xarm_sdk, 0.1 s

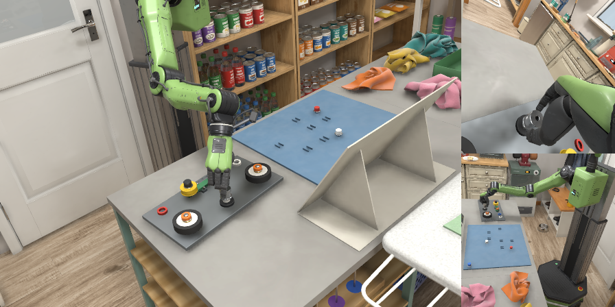R 546 -583 64, -7 -5 -100, 39 -92 2, 22, tips 15 21 125, 15 72 125, 6 43 75, -10 40 66. Base. Camera 1098 -1326 760, -48 69 -54, 85 51 -12
arm.set_servo_cartesian([546.2, -583.4, 63.6, 178.9, 5.0, 22.6])
arm.set_gripper_position(197)
arm.move_thumb(14.8, 20.6, 124.7)
arm.move_index(15.4, 72.4, 125.4)
arm.move_middle(6.1, 43.3, 74.6)
arm.move_ring(-9.7, 40.1, 66.4)
base.move(0.0, 0.0, 0.0)

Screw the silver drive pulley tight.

arm.set_servo_cartesian([547.0, -584.0, 63.6, 179.2, 9.0, 29.6])
arm.set_gripper_position(201)
arm.move_thumb(14.9, 20.1, 125.0)
arm.move_index(15.3, 72.4, 125.4)
arm.move_middle(6.0, 43.7, 74.4)
arm.move_ring(-9.7, 40.8, 65.9)
